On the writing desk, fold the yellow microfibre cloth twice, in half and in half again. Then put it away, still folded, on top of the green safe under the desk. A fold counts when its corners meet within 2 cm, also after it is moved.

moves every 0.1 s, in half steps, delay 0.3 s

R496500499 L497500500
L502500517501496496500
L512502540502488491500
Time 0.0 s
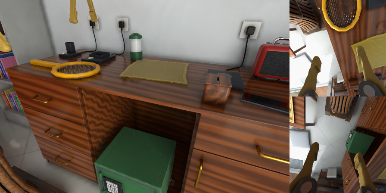C528 R424516323500600500537500593100e371450269 L445507421500600499537501593100e384414391

R496498502 L521506570502476484500
L532508599503468480500
L537510615504462475500
L540510623504460472500e556528554
L541510626505460471500
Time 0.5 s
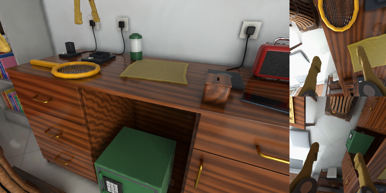C528 R424516323500600500537500593100e371451269 L447508428505600500530498595100e385414393

L541508629506458469500
L541510629506458469500
L541510629505458471500
L541510629505458471500
L541508629507458472500e553548552
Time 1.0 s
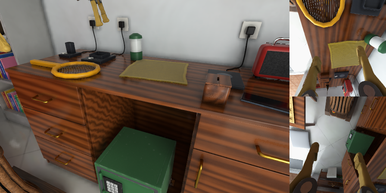C528 R424516323500600500537500593100e371450269 L456510454523597507501493600100e391416407

L540508628507458472500e554552548
L540508628508460471500e554558548
L544512626506460469500
L548516627506460469500
L554524616505462474500
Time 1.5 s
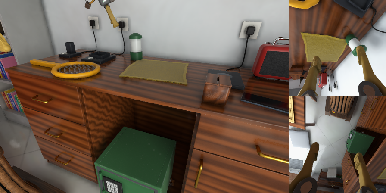C528 R424516323500600500537500593100e371450269 L465513480538591519470493595100e396422422

L559534600506466477500
L559540577505474481500
L552540556502480484500
L537530537501488488500
hold
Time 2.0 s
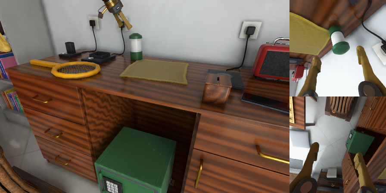C528 R424516323500600500537500593100e371451269 L477518504546582533445497583100e404434435

hold
hold
hold
hold
hold
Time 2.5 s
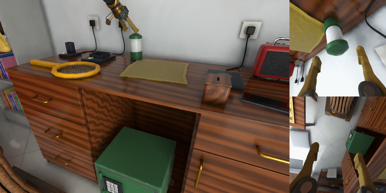C528 R424516323500600500537500593100e371451269 L483523510548579537439500579100e409444440

hold
L493494502
hold
hold
L494496501
